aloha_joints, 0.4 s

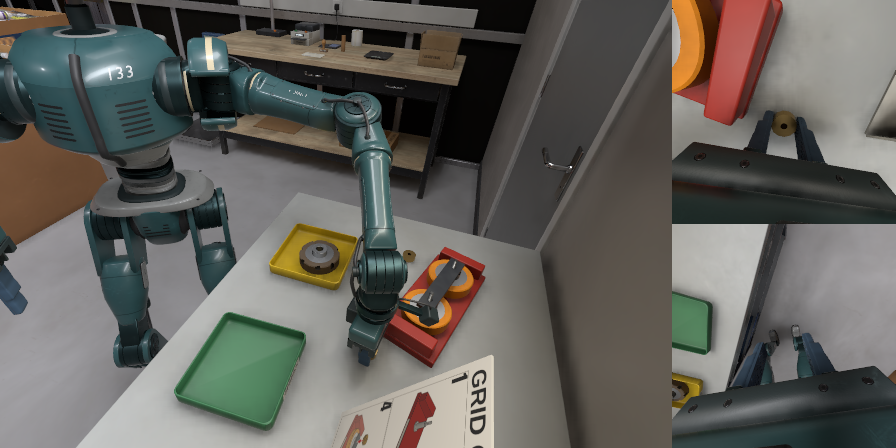R joints 115 26 -112 98 -69 78 -114, 453 -88 206, 0 -1 -100, 0 -100 1, 51. L joints 87 55 -113 69 -83 66 61, 516 434 14, 0 1 -100, 75 -66 -1, 31. Torso joints 434. Base. Camera 837 263 583, -76 22 -61, 25 97 4
[1.521, 0.955, -1.969, 1.196, -1.443, 1.159, 1.073, 0.28, 2.006, 0.449, -1.952, 1.710, -1.206, 1.354, -1.996, 0.46, 0.434, 0.000, 0.000, 0.000]

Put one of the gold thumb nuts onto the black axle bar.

[1.562, 0.976, -1.962, 1.229, -1.449, 1.202, 1.084, 0.00, 2.006, 0.449, -1.952, 1.711, -1.207, 1.354, -1.996, 0.46, 0.434, 0.000, 0.000, 0.000]
